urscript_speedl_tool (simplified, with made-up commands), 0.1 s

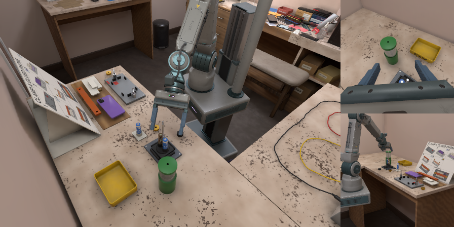R 3 509 440, -16 64 -75, -98 0 21, 84. Camera 1532, 2 70 71, 100 -3 0

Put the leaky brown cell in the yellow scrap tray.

speedl(in_tool([-0.083, 0.073, -0.065, 0.47, -0.08, -0.40]), a=5)
rq_move(60)
